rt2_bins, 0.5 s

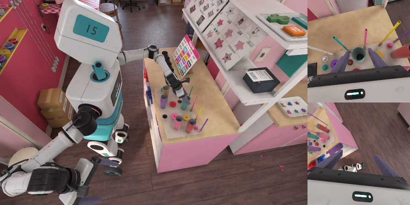R 211 -466 1191, 42 19 -89, -33 -88 -34, 128. L 601 170 988, 56 10 -82, 19 -98 0, 76. Base. Camera 378 -573 1878, -2 61 -80, 100 9 4

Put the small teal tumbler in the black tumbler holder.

0 128 128 128 128 128 128 0 128 128 125 128 128 128 182 128 128 128
